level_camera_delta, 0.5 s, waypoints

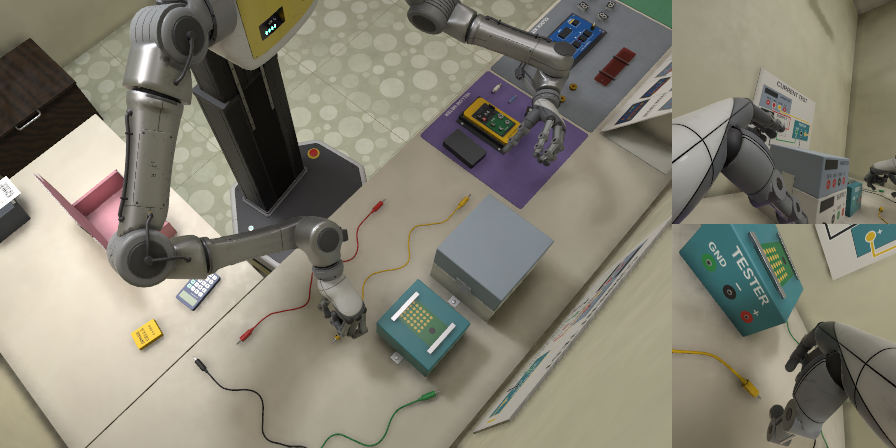R -76 1165 289, -30 89 -34, 73 -2 -69, 30, tips 14 17 124, 17 81 124, 6 47 80, -11 43 71. L 353 1068 666, -64 31 -71, -38 67 63, 104, tips 9 10 133, 25 -112 135, 6 -113 135, -11 -113 131. Camera 1234, -6 91 42, 100 7 0

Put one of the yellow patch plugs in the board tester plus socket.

R501502500500500499483t502512498i502489500m500500500r500500500 L500500500t500500500m500500500
